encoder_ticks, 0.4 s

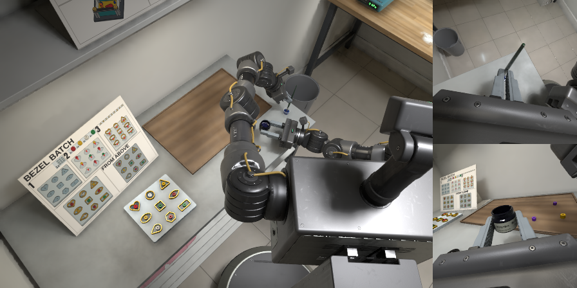R joints 47 10 -98 64 20 23 -124, 540 136 88, 26 97 0, 97 -26 0, 42. L joints 67 5 -53 28 -68 -3 17, 682 36 100, 11 -63 -77, -99 -17 0, 5. Torso joints 861. Base. Camera -265 350 1267, 52 -2 -86, 4 -100 4
2583,2157,933,2775,2274,2312,641,42,2806,2101,1447,2361,1271,2016,2237,5,861,0,0,2048

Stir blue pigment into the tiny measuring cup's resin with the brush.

2583,2156,933,2774,2274,2312,641,33,2817,2086,1440,2323,1277,2030,2221,0,861,0,0,2048
